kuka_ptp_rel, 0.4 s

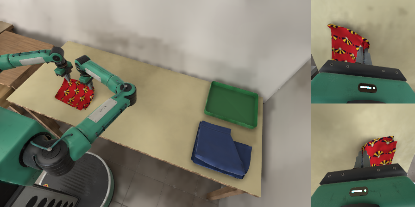R joints 82 16 -91 88 -92 89 -18, 573 5 76, -10 0 -99, -99 0 10, 3. L joints 74 40 -78 99 82 -95 -32, 578 188 77, -9 -1 -100, 100 0 -9, 3. Torso joints 600. Base. Camera 27 -628 1006, 52 16 -84, 34 -94 4

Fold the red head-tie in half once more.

R: PTP_REL {A1 2.90, A2 1.45, A3 1.71, A4 6.21, A5 1.56, A6 2.28, A7 4.73}
R: GRIP(0.0)
L: PTP_REL {A1 2.59, A2 2.03, A3 1.61, A4 6.19, A5 2.24, A6 -2.85, A7 4.19}
L: GRIP(1.3)
